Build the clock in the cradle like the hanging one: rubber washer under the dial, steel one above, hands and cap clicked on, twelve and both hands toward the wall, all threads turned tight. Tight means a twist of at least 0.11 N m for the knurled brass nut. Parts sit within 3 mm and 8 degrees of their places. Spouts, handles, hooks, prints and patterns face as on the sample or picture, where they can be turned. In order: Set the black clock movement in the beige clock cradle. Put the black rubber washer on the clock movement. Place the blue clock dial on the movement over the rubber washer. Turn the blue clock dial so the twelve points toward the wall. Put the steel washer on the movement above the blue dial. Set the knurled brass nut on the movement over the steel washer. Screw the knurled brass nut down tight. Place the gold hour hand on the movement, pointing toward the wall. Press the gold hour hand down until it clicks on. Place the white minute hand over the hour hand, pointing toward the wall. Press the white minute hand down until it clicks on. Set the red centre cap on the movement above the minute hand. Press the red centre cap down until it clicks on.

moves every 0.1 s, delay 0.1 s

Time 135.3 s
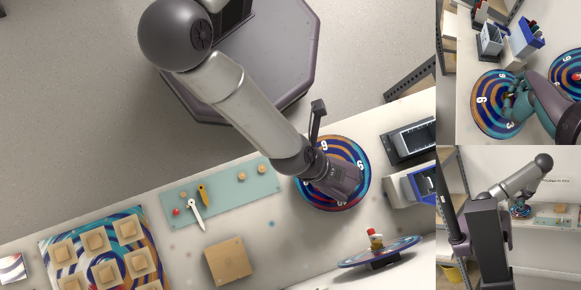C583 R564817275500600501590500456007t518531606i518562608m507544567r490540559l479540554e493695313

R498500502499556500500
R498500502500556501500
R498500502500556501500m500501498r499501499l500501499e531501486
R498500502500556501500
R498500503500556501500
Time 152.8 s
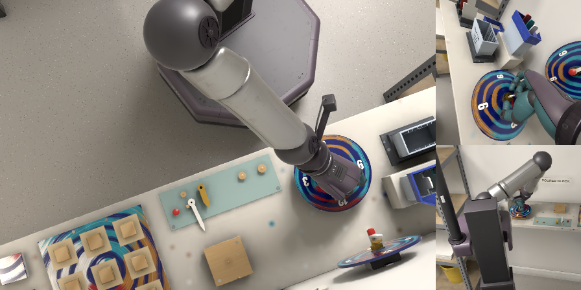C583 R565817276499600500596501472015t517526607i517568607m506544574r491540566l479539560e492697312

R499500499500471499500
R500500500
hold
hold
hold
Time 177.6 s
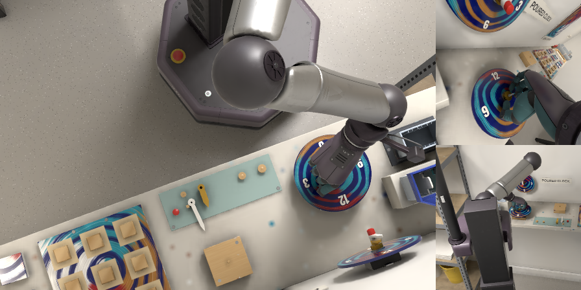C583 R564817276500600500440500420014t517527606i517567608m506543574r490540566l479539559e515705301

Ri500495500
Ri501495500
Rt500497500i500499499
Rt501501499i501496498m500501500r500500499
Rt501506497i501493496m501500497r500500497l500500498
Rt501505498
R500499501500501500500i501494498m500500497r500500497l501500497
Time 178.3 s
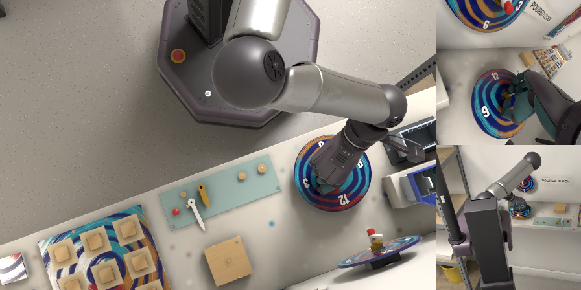C583 R564817276500600500440500420008t517530606i518562608m506543572r490540564l479539558e515705301

R500499501500506500500t500505498i501493497m500500497r500500497
R500499501499514500500t500506498i501492497m500500497r500500497l501501498
R500500502499525500500t501507497i502491496m500500497r500500497l500500498
R500500502500533500500t502508497i502490495m500500497r500500497l500500498
R500500502500539500500t502509496i502489494m500500497l500500498e513519494
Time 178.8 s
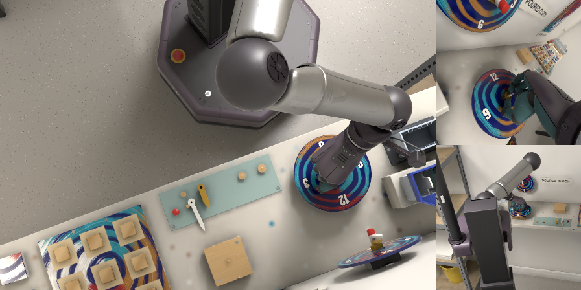C583 R564817276500600500428500431007t516531606i518562608m506543567r491540560l479539554e518707300

R500500502500541500500t503509496m500500497r500501498l500501498
R501500501500542500500m500501498
R501500501500541500500i502490496l500501499
R501501502501536500500t505509496m500501499r499501499l500501499e507520496
R501501502501529500500
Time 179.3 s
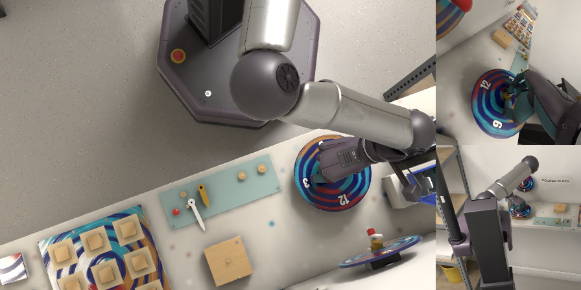C583 R564817276500600499402500479007t514531606i519562608m506544563r491541557l479541552e522714298

R500501502500520500500
R500501502500512500500r500502499l500501499
R500501502500506500500
hold
hold
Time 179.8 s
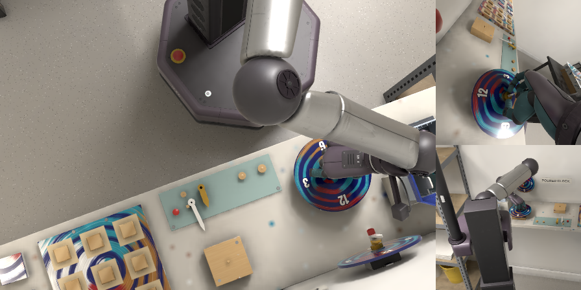C583 R564817277500600500400500502007t514531606i519562608m506545563r490543556l478542551e522716298

R500501502500501500500t507509495
hold
hold
R500501502500500500500t504504498i500494498
R500501502500498500500t499500500i500499500
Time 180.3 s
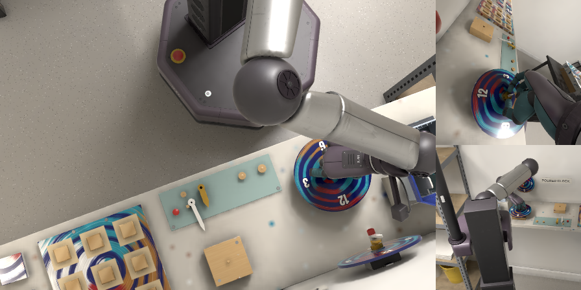C583 R564817277500600500400500502007t514531606i519562608m506545563r490543556l478542551e522716298

R500499502500490500500t500498500i500502500
R499498502500481500500t500495501i500504500
R499497501500467500500t500494501i499507500m500499503r500499502l500499501
R498497500500456500500t502497500m500500506r500497504l501497503e490481504
R499499500500447500500i498502499m500500506r500499505l500499504
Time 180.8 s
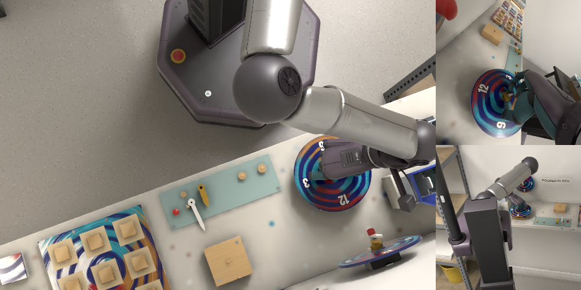C583 R564816277500600500404500473016t514526607i519569608m506544566r490542558l478541552e521712298

R498501500500446500500t503500499m500500506r500499503l500499503
R499502501500452500500m500499505r500500502l501499505
R499502501500462500500m500500504r500500502e485486506
R500501501500476500500r500500502l501500504
R500501501r500500502l500500502
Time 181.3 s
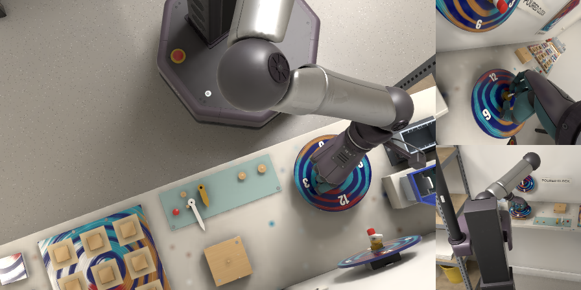C583 R564817276500600500438500422016t517526606i517568607m506544574r490541563l479539558e515705301

Rr500500502
Rr500500502
hold
Rr500499501
Rr500499501
hold
R499499500
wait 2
R499500501t500505500i500495500
hold
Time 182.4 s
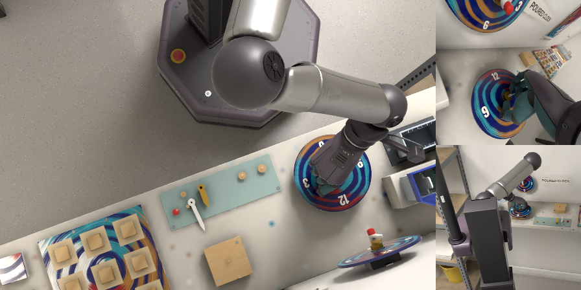C583 R564817276500600500440500420015t517526606i517568607m506544574r490540566l479539560e515705301

Ri501495500
Rt500497500i500495500
Ri500495500
Rt500498500i500499500
Rt501504499i501497498m500500499r500500499l500500499
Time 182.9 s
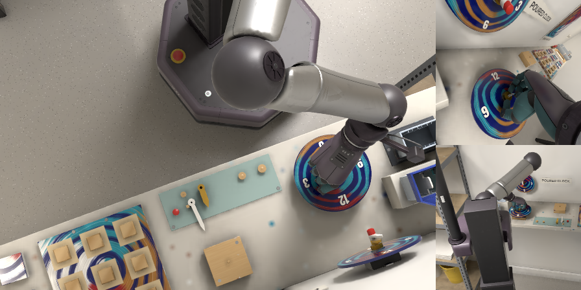C583 R564818276500600500440500420011t517527606i518561608m506544574r490540566l479539560e515705301

Rt501509497i501494496m500500497r500500497l501500497
Rt501510496i502492495
Rm500500497r500500497l501501497
R500499501500503500500t501509496i502489495m500500497r500500497
R500499501500509500500m500500497r500500497l500500498
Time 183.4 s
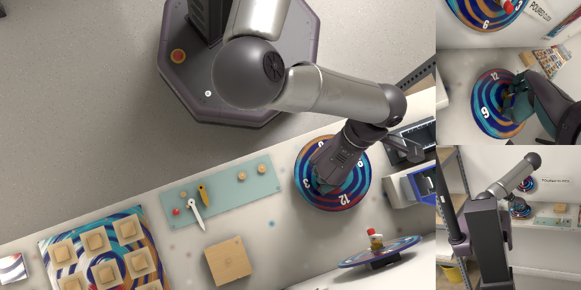C583 R564818276500600500440500420008t518530606i519561607m507544570r490540562l479540556e515705301

R500499501500519500500m500500497r500500497l500500498
R500500501500529500500
R500500502500537500500m500500497r500501497l500501498e512518494
R500500502500541500500
R500500502500542500500m500500497l500501498
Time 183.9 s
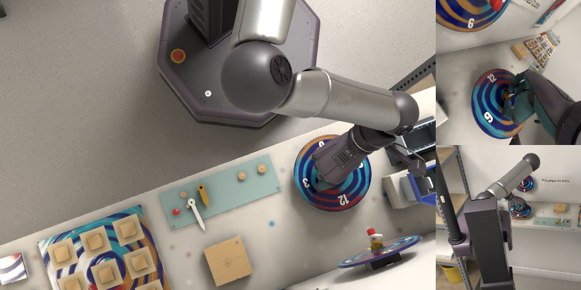C583 R564817276500600500418500443007t514531607i519562608m507544565r491540558l479540553e519709299

R501500501500542500500t505509495m500501498r499501499
R501500500500539500500
R501501500500533500500
R501501500500524500500i501490495r500502499l500501499e502514498
R500501500500516500500
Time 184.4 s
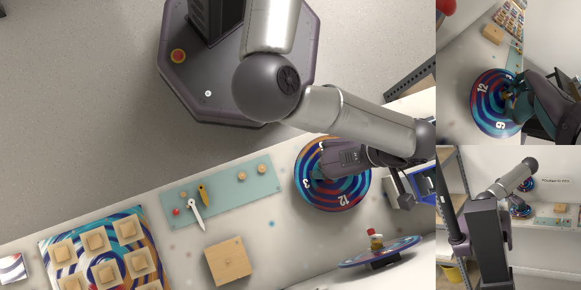C583 R564817277500600500401500488007t513531607i519561608m507545563r490541557l478541551e522715298

R500500499500509500500
hold
hold
hold
Rt505506497i501492496
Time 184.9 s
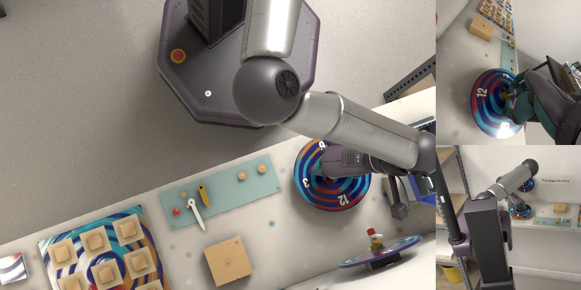C583 R564817277500600500400500502007t514531606i518561608m507545563r490543556l478542551e522717298

R500500500500498500500t502502499i501497499
R499498500500491500500t500499500i500501500
R499497499500481500500t500496500i500503500
R498497500500467500500t499494501i499505500
R498497500500455500500t501494500i499506499m500499505r500498504l500498504
R499498500500447500500t502498500i499504500m500500506r500499504l500499503e486476506
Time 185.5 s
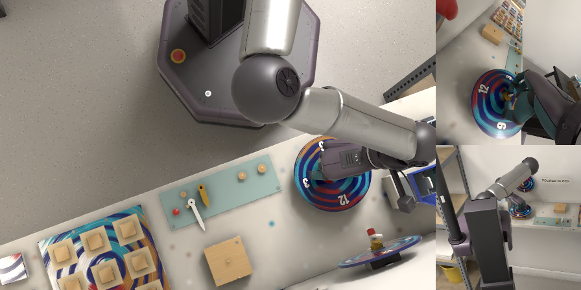C583 R564817276500600500404500473015t513526607i517567608m507545564r490542557l478541551e521713298

R499500500500446500500t503500500i500501500m500500506r500498507l501498505
R499502501500452500500m500500506l501499503
R499502501500462499500m500499505r500500503l500500503
R499502501500476499500r500500502l500500503
R500501501r500500502l500500502
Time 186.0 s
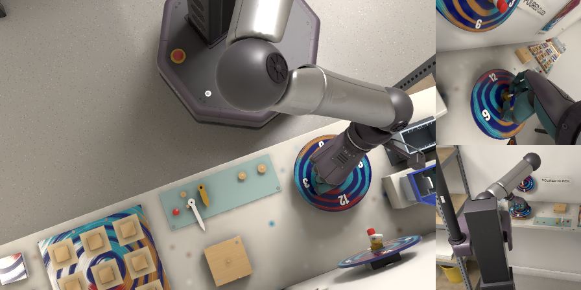C583 R564817276500600500438500422016t516525607i517568608m507544574r490541564l478540557e515705301

R500500501t501500500
Rr500500501l501500501
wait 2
Rt501505500i501495500
hold
Ri500495500
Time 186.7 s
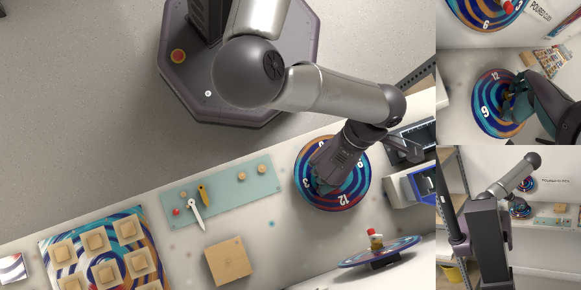C583 R564817276500600500440500420012t518528607i518565608m507544574r490541566l479539559e515704301

Ri500495500
Rt499497499i500495500
Rt500500498i501498498
Rt500505497i501495496m500500498r500500498l500500498
Rt501510496i502493495m500500497r500500497
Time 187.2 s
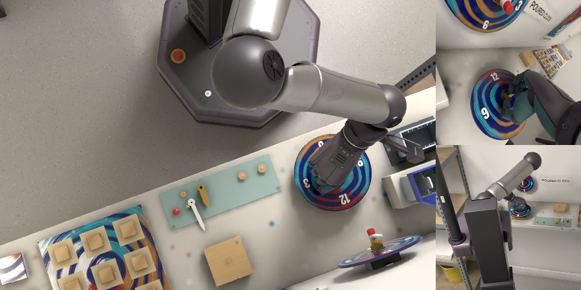C583 R564818276500600500440501420008t518529606i518561607m507544573r490541565l479540559e515704301

R500499501499503500500i501492496m500500497r500500497l500500497
R500499501499510500500t501509496i502489495m500500497r500500497e503507497
R500500501500519500500m500500497r500500497l501501498
R500500502500529500500t501509496m500500497r500500497l501501498
R500500502500536500500m500500497r500500497l500501498
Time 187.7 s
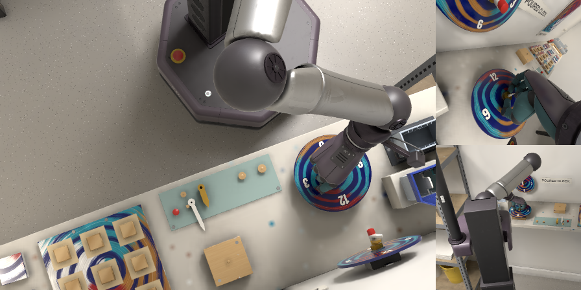C583 R564817276501600500428500430007t516531607i519562608m507544568r490540560l479540555e516707300

R500500502500540500500
R500501502500542500500t504509496m500500497r500501497l500500498e511521495
R500501502501543500500
R501501501501540501500t506509495m500501498l500501498
R501500500501533501500
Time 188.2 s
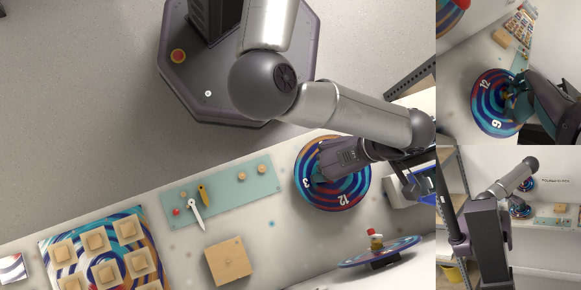C583 R564817277500600500402500479007t514531607i519561608m507544564r490541557l479541552e521714298

R501500499500524500500m500501498r499501499
R500500500500516500500
hold
R500501500500505500500
Rt507509495r500501500
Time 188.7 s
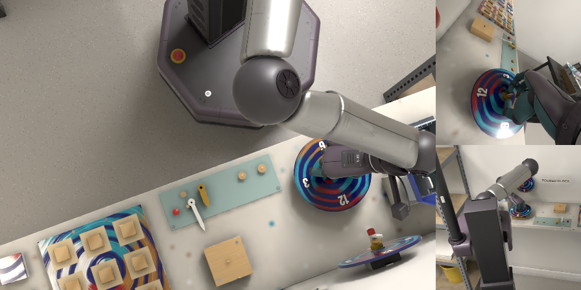C583 R564817277500600500400500502007t514531606i519562608m507545562r490542556l478542551e522717298

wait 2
Rt503504498i500494497
Rt499500500i500499500r500499500
Rt500498500i500502500
R499501501t500495501i500504500
Rt500492502i499508500m500499503r500499502l500499501
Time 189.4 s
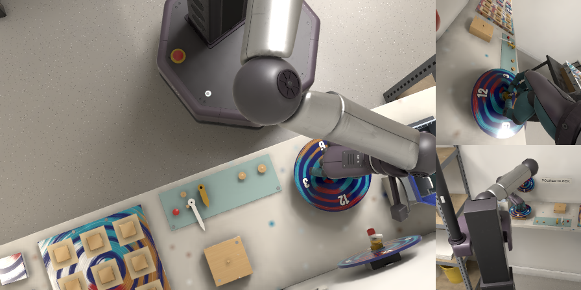C583 R564817277500600500400500503009t514530606i519563608m507545562r490542556l478542551e522717298

Rt502494500m500499506r500498503l500500503
Rt502498499i499503499r500499506l500499503
Rt502500499m500500506l501497504
R500497501m500500506r500500503l501498504
R500493501r500500502l501499503
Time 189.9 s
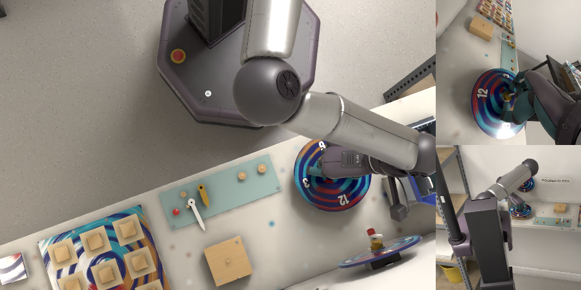C583 R564818277500600500400500503018t516524607i517570607m507544570r490540562l478539556e522717298

R500485501m500500503r500500502
R499476501t501501500r500500502l500500502e494488502
R499474501r500500502
R500478501
R500486501
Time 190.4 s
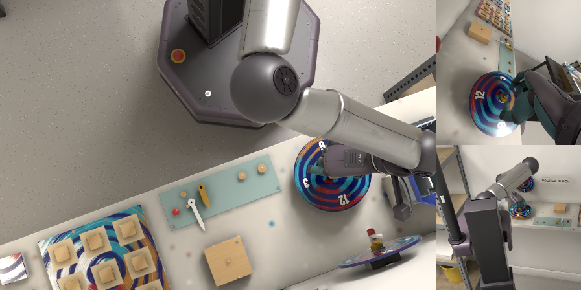C583 R564811277500600500400500503017t517524607i517570607m507544574r490540565l479539559e520712299

R500491500
hold
R499497501
hold
hold
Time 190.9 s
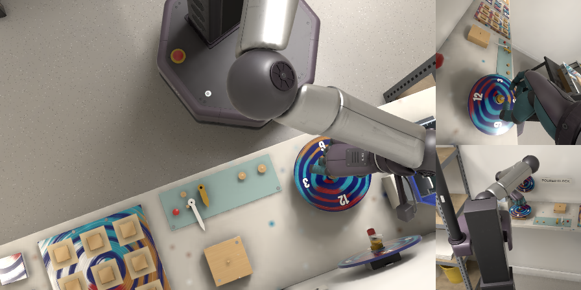C583 R564808277500600500400500503017t517525607i517570607m507544574r490540566l479539559e520711299

R500499501
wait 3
R494499500500499500500t500501500i500499500
R487498500500497500500t500504499i500496499m500500498r500500499l500500499
R473497498499495501500t500502499i500498500m499500500r500500501l501500500
R460496496499492501500t500505498i500495498m500500498r500500498l501500499
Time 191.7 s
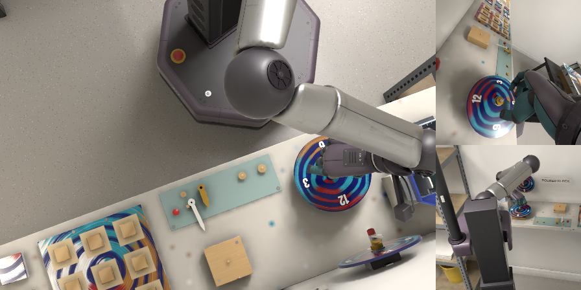C583 R561807276500600500400500500013t517527606i517567607m506544573r490540565l479539559e517710300

R446499494499489501500t500499500i500499500m500500501r500500501l500500501
R436503493500487501500t501503499i501496499m500500499r500500499l500500499e454486516
R430508493500486502500t500499501i499502501m500500502r500500501l500500501e452488518
R429511493500485502500t500499501e453490520
R429514493499485502500e455489522
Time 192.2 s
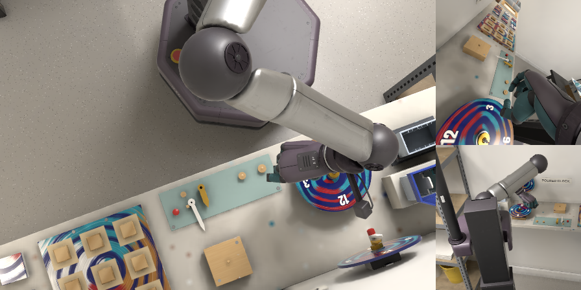C583 R537809274498600499401498483012t517528606i517566607m506544574r490540566l479539559e500704306

R429515493499485502500i500500501e458491523
R429516493499485502500e460493524
R430515493499485502500e462494525
R435513494499487502500e466495524
R444511495499489502500e472496521
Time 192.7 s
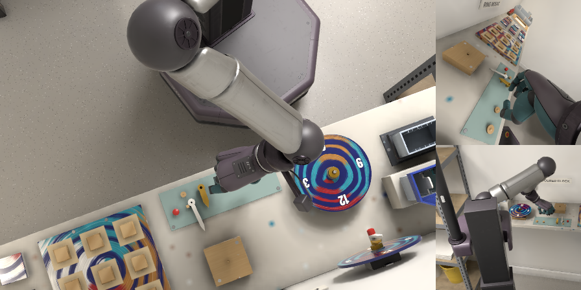C583 R508815271496600498407495463013t517528606i517566608m506544574r490540566l479539560e484701316

R459508497500492501500
R474505498500494501500
R486503499
R493501500
hold
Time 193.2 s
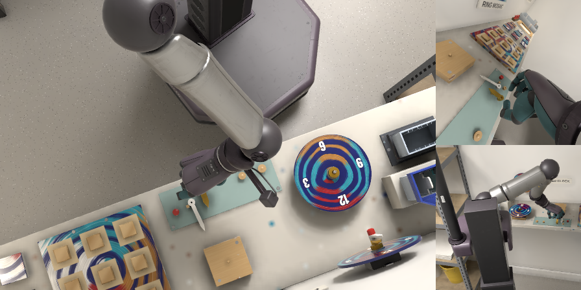C583 R497818270495600498411494456013t517528606i517566608m506544574r490540566l479539560e479700320

R498500501
hold
hold
R499499501
hold
hold
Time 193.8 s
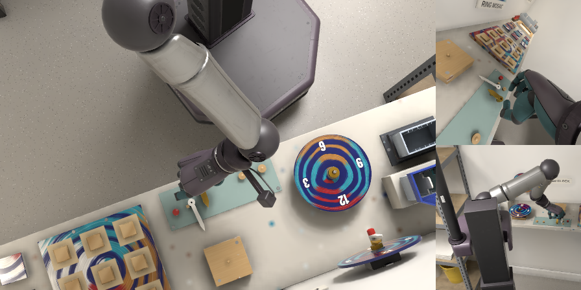C583 R496818270495600498410494456013t517528606i517566608m506544574r490540566l479539560e479700320

R500504501499499500500
R500510501
R500519501
R501524500500499500500
R501521500
